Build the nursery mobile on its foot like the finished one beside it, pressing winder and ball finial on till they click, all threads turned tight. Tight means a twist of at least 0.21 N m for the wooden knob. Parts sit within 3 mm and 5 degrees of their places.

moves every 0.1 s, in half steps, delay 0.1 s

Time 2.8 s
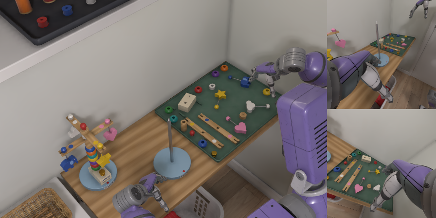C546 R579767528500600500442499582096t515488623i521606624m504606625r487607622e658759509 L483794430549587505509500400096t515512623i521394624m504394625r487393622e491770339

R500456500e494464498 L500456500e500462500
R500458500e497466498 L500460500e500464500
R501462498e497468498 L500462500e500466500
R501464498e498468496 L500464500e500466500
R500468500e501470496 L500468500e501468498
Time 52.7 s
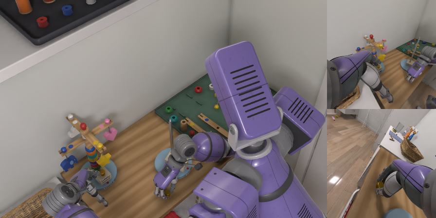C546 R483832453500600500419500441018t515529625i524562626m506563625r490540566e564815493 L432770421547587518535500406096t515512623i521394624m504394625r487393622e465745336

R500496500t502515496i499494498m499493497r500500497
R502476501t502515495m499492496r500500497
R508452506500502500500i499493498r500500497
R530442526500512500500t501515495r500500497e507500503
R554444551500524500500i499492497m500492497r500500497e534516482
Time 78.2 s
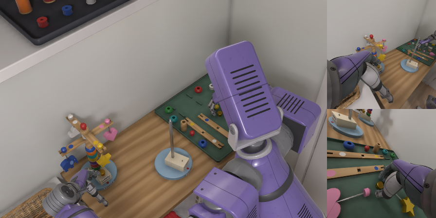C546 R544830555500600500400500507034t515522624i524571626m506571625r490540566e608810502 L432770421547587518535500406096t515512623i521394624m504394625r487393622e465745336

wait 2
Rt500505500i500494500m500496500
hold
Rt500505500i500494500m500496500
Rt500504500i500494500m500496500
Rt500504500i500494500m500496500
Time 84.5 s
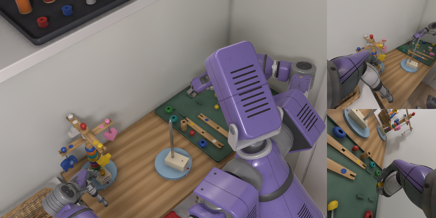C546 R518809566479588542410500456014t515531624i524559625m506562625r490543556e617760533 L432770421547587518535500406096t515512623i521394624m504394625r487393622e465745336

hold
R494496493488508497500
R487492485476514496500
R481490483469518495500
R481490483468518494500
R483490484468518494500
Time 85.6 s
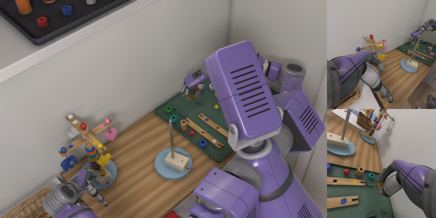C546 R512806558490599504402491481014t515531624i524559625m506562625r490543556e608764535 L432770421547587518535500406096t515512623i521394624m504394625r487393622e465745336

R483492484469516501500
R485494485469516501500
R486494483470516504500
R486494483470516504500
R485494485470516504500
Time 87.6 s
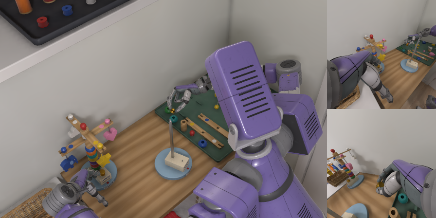C546 R492802536449554433418493557014t514531624i524559625m506562625r490543556e606760537 L432770421547587518535500406096t515512623i521394624m504394625r487393622e465745336

R501518448492532494500
R507518446498530490500
R511518446504528486500e479452508
R515520441509526480500e473470506
R517522438513526475500e466484507
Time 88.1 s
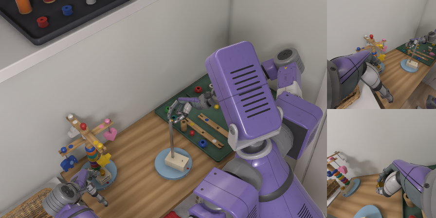C546 R491805525435552444435500576014t514531624i524559625m506562625r490543556e604748539 L432770421547587518535500406096t515512623i521394624m504394625r487393622e465745336

R516516439515522472500e457494507
R515516443516520470500e441496509
R509512449516518470500e429500508
R506508452516518470500e415506504
R505508454516516470500e410508501
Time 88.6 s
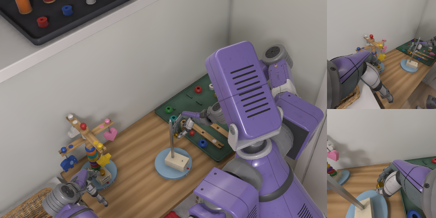C546 R495811508442575467454504589014t514531624i524559625m506562625r490543556e591746541 L432770421547587518535500406096t515512623i521394624m504394625r487393622e465745336

R505508454516516470500e399512494
R502506457514516469500e395512486
R503506455512516468500e388504476
R499506458512516468500
R499506458513516466500
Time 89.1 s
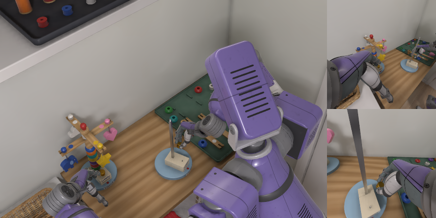C546 R497813498460590483467503594014t514531624i524559625m506562625r490543556e565748539 L432770421547587517535500406096t515512623i521394624m504394625r487393622e465745336

R500504461511514466500e399488452
R499504462510514467500e412488452
R499504467509512469500t504520493i498487495e424490450
R500504471508510473500e437486454
R500504480504508482500e459484469
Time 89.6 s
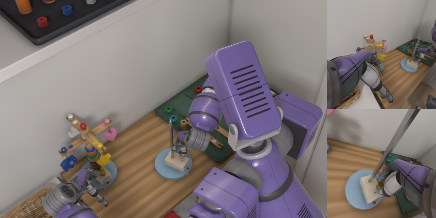C546 R498815488487599497481501598014t514531624i524559625m506562625r490543556e540746527 L432770421547587518535500406096t515512623i521394624m504394625r487393622e465745336

R499500488502504490500e475480478
Re486482487
Re494482493
Re496484494
R500500500500500500500
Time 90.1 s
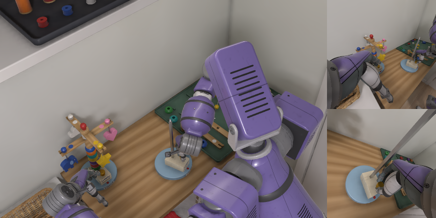C546 R499816485500600500485500599014t515531624i525558625m506562625r490543556e533742522 L432770421547587518535500406096t515512623i521394624m504394625r487393622e465745336

hold
hold
R498504499500508496500
R496508498501516492500
R496510498501514492500
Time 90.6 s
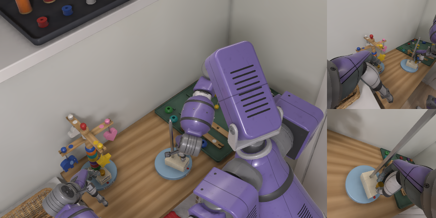C546 R499816485500600500486500599014t515531624i525558625m506562625r490543556e532741521 L432770421547587518535500406096t515512623i521394624m504394625r487393622e465745336

R498512499502508496500
R500512500e495502496
R500510500
hold
hold
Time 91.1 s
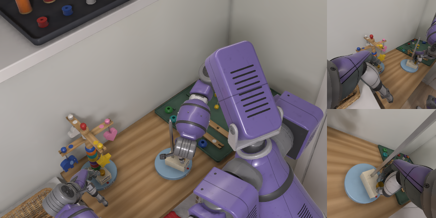C546 R498819484504600501494499600014t515531624i525558625m506562625r490543556e530743519 L432770421547587518535500406096t515512623i521394624m504394625r487393622e465745336

R500502500
hold
Rt503515496i497490497m500493498
Rt501505499i499497499m500498499
Rt500499500i500501500m500501500
Rt500499500i500501500m500501500
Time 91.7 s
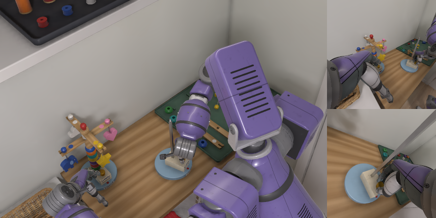C546 R498819484504600501494499600014t515531624i525559625m506562625r490543556e530743519 L432770421547587518535500406096t515512623i521394624m504394625r487393622e465745336

R502500501499500502500t500499500i500502500m500502500
R502496501498500504500t500498500i500502500m500502500
R502492501498500504500t500495500i500507500m500506500r500499502
R502492501498500504500i500508500m500505500r500499505
R502494501500500504500t500498500i499506500m500502500r500499505
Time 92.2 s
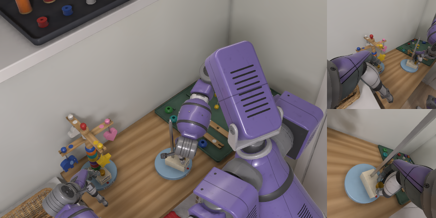C546 R499818484502600500494500600022t515527624i525563625m506566625r490542556e531742520 L432770421547587518535500406096t515512623i521394624m504394625r487393622e465745336

Rr500499506
R500498500r500499505
Rr500499504
hold
Rt500504500i500497500m500498500r500500501
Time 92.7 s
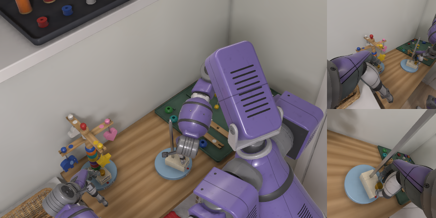C546 R499817484500600500494500600028t515525624i524569625m506568625r490541564e531742520 L432770421547587518535500406096t515512623i521394624m504394625r487393622e465745336

Rt500506500i500495500m500496500r500500501
Rm500496500
Rt500505500i500495500m500496500
Rt500502500i500495500m500496500
Rt500499500i500495500m500496500
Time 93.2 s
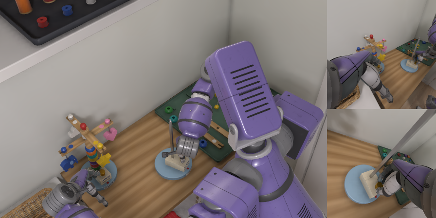C546 R499817484500600500494500600017t515530625i524563625m506563625r490540566e531742520 L432770421547587518535500406096t515512623i521394624m504394625r487393622e465745336

Rm500501500
Rt502515496i499495498m500496498r500500499
Rt503529489i498490496m499490495r500500497
Rt503529489i498489496m499488495
Rt502518493i498493497m500492496r500500497
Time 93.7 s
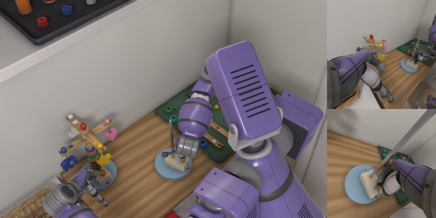C546 R499817484500600500494500600006t515538623i524557624m506562625r490540564e531742520 L432770421547587518535500406096t515512623i521394624m504394625r487393622e465745336

R502512501t502515494m500491496r500500497
R502520501t502516493i498494497
R502528501t503517493i498493497m500490496r500500497
R502532501t503518493r500501498
R504534502t503519492i499492497m500489495r500501498
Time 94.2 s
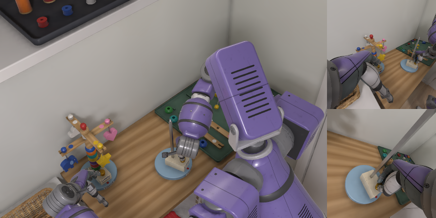C546 R499817484499600501494499600006t514538622i523557624m506562624r490540560e531742520 L433770421547587518535500406096t515512623i521394624m504394625r487393622e465745336

Rt504520492i499491497
R504526502t504521491m500488495r500501499
R503516503
R503510503t504523490i498490496m499487495r500501499
R502504501
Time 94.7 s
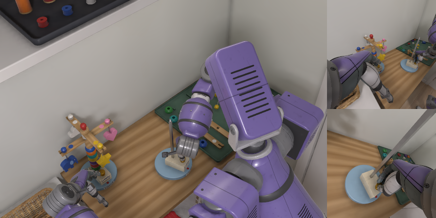C546 R499817484500600500494500600005t515538622i524556624m506562624r490542558e532742520 L432770421547587518535500406096t515512623i521394624m504394625r487393622e465745336

R502504501t504525489i497490496m499486494r500501499
Rt504526487i497489495m500486493
hold
Rt505527487m500485493r500500499
Rt505526487
Rt504518492i498495497m500490495r500499501
Rt502501499i500505500m501500499r500498506
Rt501488502i501512502m501506501
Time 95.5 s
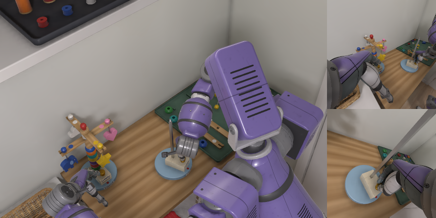C546 R499817484500600500494500600005t514539622i523556624m505561625r490543556e531742520 L432770421547587518535500406096t515512623i521394624m504394625r487393622e465745336

Rt501485502i501513502m501507501r500499506
Rt500483503m501507501r500499505
Rt500487501i500503500m500503500
Rt500498500
Rt500502500
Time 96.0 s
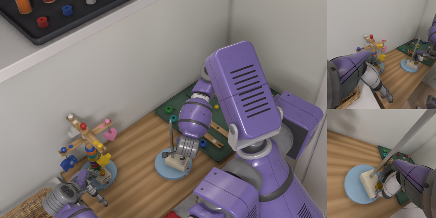C546 R499818484500600500494500600032t515522625i524569625m507569625r490540566e532742520 L432770421547587518535500406096t515512623i521394624m504394625r487393622e465745336

Rt500504500
R500502500
R500504500
R500506500
R500506500
R500506500
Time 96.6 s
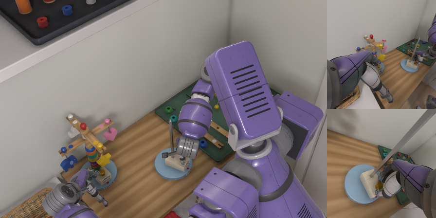C546 R499818484500600500494500600029t515525624i524569625m506569625r490540566e531743520 L432770421547587518535500406096t515512623i521394624m504394625r487393622e465745336

hold
R500502500
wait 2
Rt500505500i500495500m500495500
hold
Rt500505500i500495500m500495500
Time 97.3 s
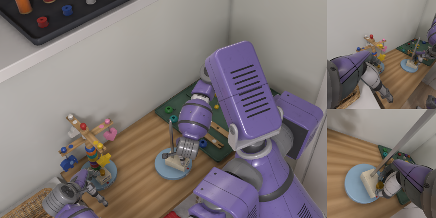C546 R499819484500600500494500600028t515525624i524569625m506569625r490540566e531743520 L432770421547587518535500406096t515512623i521394624m504394625r487393622e465745336

Rt500504500i500495500m500495500
Rt500499500i500495500m500495500
Ri500495500m500500499
Rt500505499i499499500m500498499
Rt501513497i499498499m500496498r500500498
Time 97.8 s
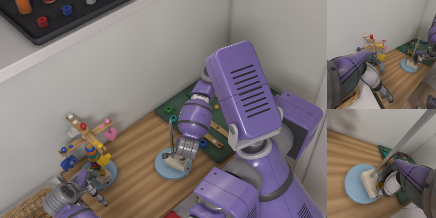C546 R499819485500600500494500600018t515528625i524561626m506562626r490540566e531743520 L432770421547587518535500406096t515512623i521394624m504394625r487393622e465745336

Rt501516496i499496498m500494498r500500497
Rt501514496
R500498500i499494498m500493497r500500497
R500496500r500500497
R500494500
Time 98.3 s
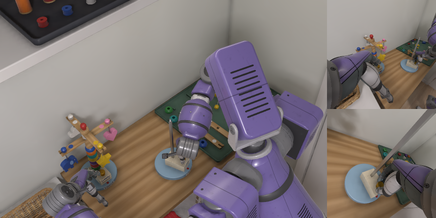C546 R499819484500600500494500600015t515531624i524561625m506563625r490540563e531743520 L432770421547587518535500406096t515512623i521394624m504394625r487393622e465745336

R500494500r500500497
R500494500
Rr500501497
hold
hold
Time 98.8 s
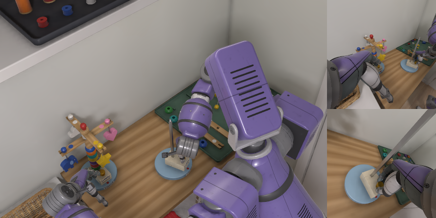C546 R499818484500600500494500600015t515531624i524561625m507562625r490540558e531743520 L432770421547587518535500406096t515512623i521394624m504394625r487393622e465745336

R500502500r500501499e498494499
R502506501
hold
R500502500r499501499
hold
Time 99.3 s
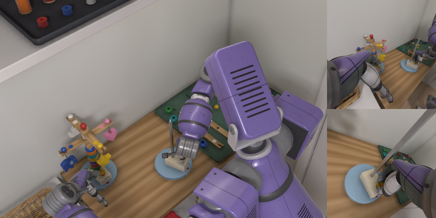C546 R499819484500600500494500600015t515531624i524561625m507562625r490542557e531742520 L432770421547587518535500406096t515512623i521394624m504394625r487393622e465745336

hold
hold
R499500497
hold
R499500497
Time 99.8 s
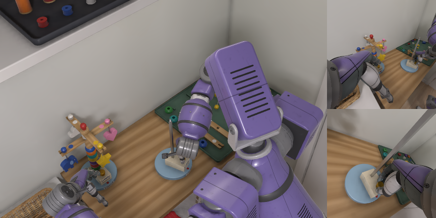C546 R499819484500600500494500600015t516531624i524561625m507562625r489543556e531743520 L432770421547587518535500406096t515512623i521394624m504394625r487393622e465745336

hold
hold
hold
Rt500506498i499497499m500496498
Rt499500500i500499500m500499500
Rt500499500i500501500m500501500
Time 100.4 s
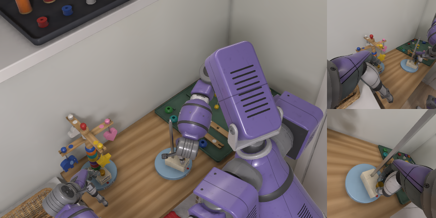C546 R499819484500600500494500600016t516530624i524561625m507562625r489543556e531743519 L432770421547587518535500406096t515512623i521394624m504394625r487393622e465745336

Rt500499500i500502500m500502500
Rt500499500i500503500m500503500
Rt500498500i500503500m500503500
Rt500494500i500507500m500506500r500499504
Rr501498506
Rr501497507
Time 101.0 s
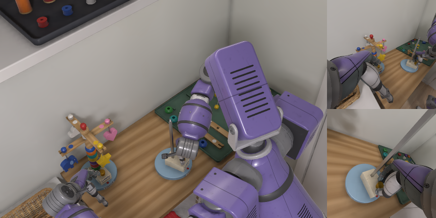C546 R499819484500600500494500600025t515527625i524566625m507567625r489542557e531743520 L432770421547587518535500406096t515512623i521394624m504394625r487393622e465745336

Rr500499505
Rr500500504
hold
R500490500
R500472500r500500501
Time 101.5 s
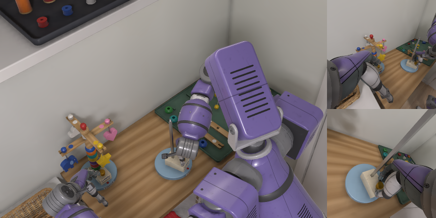C546 R499819484500600500494500600032t515523625i524570625m507571625r490540565e531743520 L432770421547587518535500406096t515512623i521394624m504394625r487393622e465745336

R499458502e507464503
R500450504499500502500e509444500
R502454505500500504500e511444500
R503464508499500506500e516462507
R503472508
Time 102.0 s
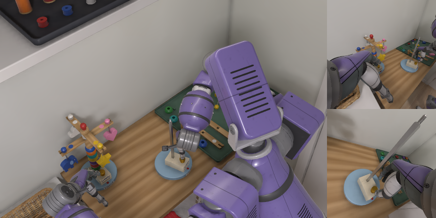C546 R499808485498600500494500600032t515523625i524570625m507571625r490540566e533733520 L432770421547587518535500406096t515512623i521394624m504394625r487393622e465745336

R503482508498500504500
R500492504
hold
hold
hold
Rt500499500i500502500m500499500
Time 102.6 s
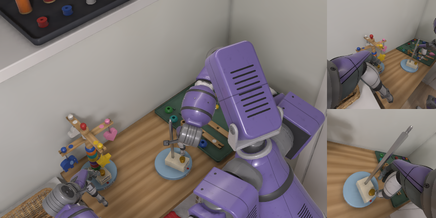C546 R499805486496600499494501600032t515523625i524570625m507571625r490540566e536730522 L432770421547587518535500406096t515512623i521394624m504394625r487393622e465745336

Rt499492501i498511502m499492496
Rt499480502i496523502m498481479
Rt500471499i495527499m499475460
Rt500474497i494523496m501483459
Ri495513496m501495476
Rt500493498m501498491
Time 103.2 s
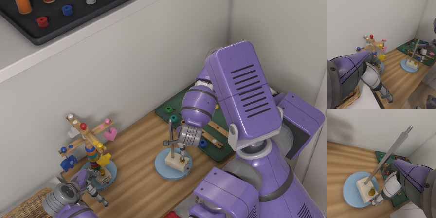C546 R499805486496600499494501600061t515495625i519599626m505544587r490540566e536730522 L432770421547587518535500406096t515512623i521394624m504394625r487393622e465745336

Rm500500495
hold
hold
Rm500500499
hold
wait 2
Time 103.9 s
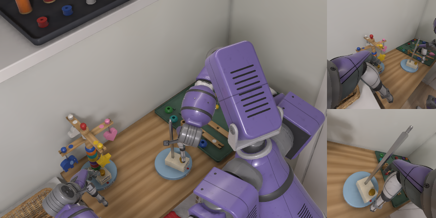C546 R499805486496600499494501600071t515488623i516605623m506544574r490540566e536730522 L432770421547587518535500406096t515512623i521394624m504394625r487393622e465745336

hold
R505476513501498507500t500509501i499489502
R509454533500498515500t500515501i499483502
R518438558498498519500t500516501i500483501
R523438580498498519500t500513500i500487500
R524452598499498517500t500513500i500489500e631482554
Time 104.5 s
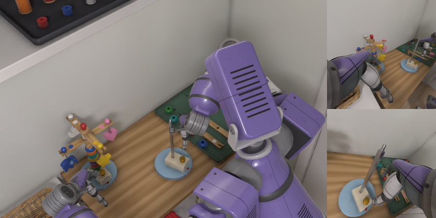C546 R501795495485599498493500600047t515504624i515587625m506544574r490540566e546725528 L432770421547587518535500406096t515512623i521394624m504394625r487393622e465745336

R522472606500500511500t500507500i500495500e631494545
R516494610499500508500t500502500
R509512612499500506500i500499500
R497530608500498509500t501506500i501493500m500500499r500500499
R487542606500500509500t500501500i500498500m500499500r500499500
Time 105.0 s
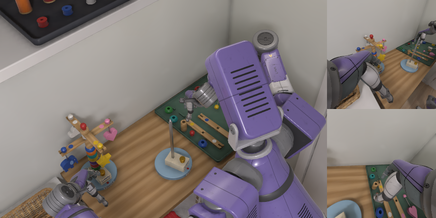C546 R505791523476597497492501600035t515512624i515580625m506544574r490540566e578726538 L432770421547587518535500406096t515512623i521394624m504394625r487393622e465745336

R478554602500500511500t500503500i500497500m500499500r500499500e534538507
R471562594501500512500i500502500m500500501e517532506
R465568587501498513500t500501500e500536504
R464568585501498513500i500502500r500501500e488534503
R466568575500500511500
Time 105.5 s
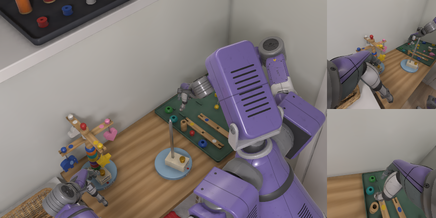C546 R499806548467594496490501600030t515515624i515578625m506543575r490540566e587736540 L432770421547587518535500406096t515512623i521394624m504394625r487393622e465745336

R468556567500500511500
R473546551499500508500
R479538541499500506500
R483526528500500504500
R489514515500500504500
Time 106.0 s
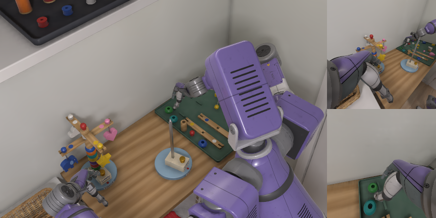C546 R492819564461592496490500599030t515515624i515578625m506544575r490540566e583744541 L432770421547587518535500406096t515512623i521394624m504394625r487393622e465745336

R495506506
hold
hold
hold
R483518499
R468538499
